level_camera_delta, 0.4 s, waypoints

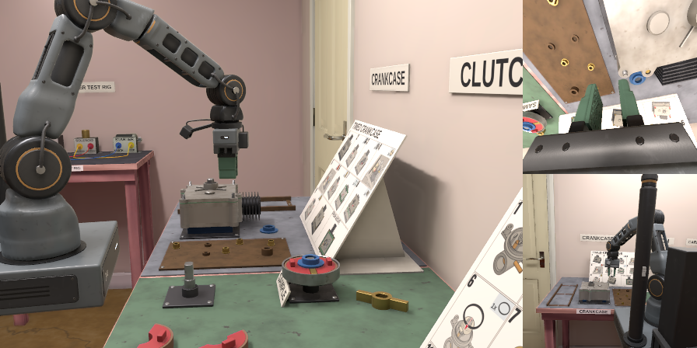R -81 197 1142, 0 100 1, 5 0 100, 25. Base. Camera 354, 0 17 98, 100 2 0

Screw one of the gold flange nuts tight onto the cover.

R522551451500504500500 B500500500
